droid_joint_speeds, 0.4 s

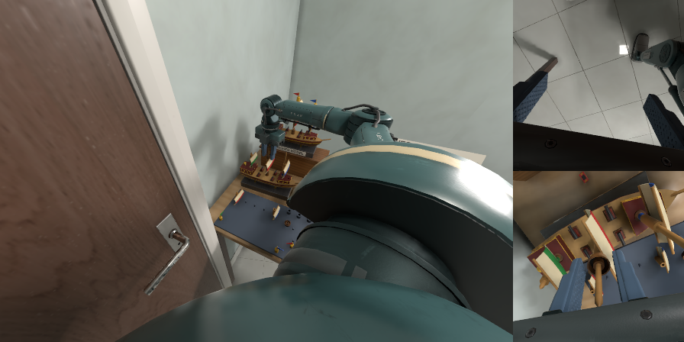R joints 58 76 -61 79 -97 86 -91, 433 -540 195, 1 0 -100, -100 -4 -1, 32. L joints 81 132 -135 136 51 -53 15, 76 426 76, -1 1 -100, -1 -100 -1, 110. Torso joints 487. Base. Head -49 41. Camera 84 -63 623, 49 -57 -66, -75 -66 0

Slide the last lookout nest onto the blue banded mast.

[-0.01, 0.00, 0.04, 0.01, -0.01, 0.03, 0.00, 0.71, 0.00, 0.00, 0.00, 0.00, 0.00, 0.00, 0.00, 0.00, 0.000, 0.000, 0.000, 0.000, 0.00, 0.00]
